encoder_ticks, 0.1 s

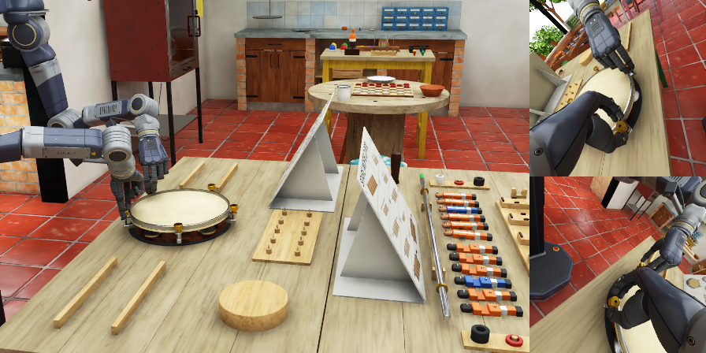R joints 33 53 -79 64 89 -77 -85, 476 -93 70, 0 -1 -100, -31 95 -1, 26, tips 15 26 125, 24 67 125, 6 67 125, -10 40 66, -21 40 59. L joints 17 18 -26 86 36 -78 -50, 478 84 71, -1 0 -100, -50 87 0, 26, tips 15 -26 124, 24 -67 125, 7 -67 126, -10 -40 66, -21 -39 59. Torso joints 708. Base. Camera 1114 -1414 654, -18 93 -33, 98 19 -1
2423,2655,1147,2772,3064,1174,1080,26,15,26,125,24,67,125,6,67,125,-10,40,66,-21,40,59,2246,2249,1751,3029,2463,1158,1474,26,15,-26,124,24,-67,125,7,-67,126,-10,-40,66,-21,-39,59,708,0,0,2048

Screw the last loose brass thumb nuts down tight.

2280,2717,1167,2601,3116,1022,800,26,15,26,125,24,67,125,6,67,126,-10,40,66,-21,40,59,2201,2159,1756,3125,2251,1263,1799,26,15,-26,124,24,-67,125,7,-67,125,-10,-40,66,-21,-39,60,709,0,0,2048
